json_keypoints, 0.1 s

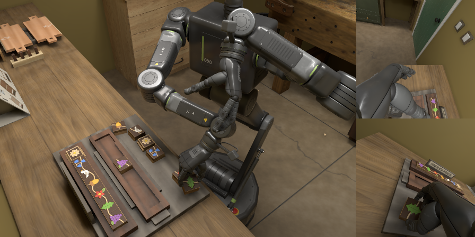R 438 158 71, 15 2 -99, 87 -47 12, 32, tips 15 15 124, 16 79 126, 6 44 71, -9 40 63, -21 39 57. L 453 206 436, 68 -42 -60, -18 -89 42, 96, tips 15 12 123, 21 -106 124, 4 -106 125, -13 -107 122, -28 -104 102. Base. Camera 918 525 942, -55 -47 -69, -64 77 -2
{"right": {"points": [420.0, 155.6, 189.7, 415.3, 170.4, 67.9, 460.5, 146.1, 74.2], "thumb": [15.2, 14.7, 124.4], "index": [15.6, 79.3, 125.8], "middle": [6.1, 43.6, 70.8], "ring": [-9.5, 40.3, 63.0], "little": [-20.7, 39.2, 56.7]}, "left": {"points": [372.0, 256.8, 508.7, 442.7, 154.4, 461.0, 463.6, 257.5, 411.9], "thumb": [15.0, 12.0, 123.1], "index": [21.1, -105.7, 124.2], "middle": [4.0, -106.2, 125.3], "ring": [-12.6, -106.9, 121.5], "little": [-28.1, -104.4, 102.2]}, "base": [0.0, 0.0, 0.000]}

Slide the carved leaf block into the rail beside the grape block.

{"right": {"points": [423.0, 136.7, 219.4, 423.8, 149.4, 98.7, 457.4, 134.6, 103.0], "thumb": [16.3, 33.3, 121.3], "index": [17.1, 61.6, 122.7], "middle": [6.1, 43.6, 68.5], "ring": [-9.5, 40.4, 61.5], "little": [-20.3, 40.0, 55.2]}, "left": {"points": [371.6, 257.1, 508.8, 442.4, 154.8, 460.9, 463.3, 257.9, 412.1]}, "base": [-0.1, 0.1, 0.000]}
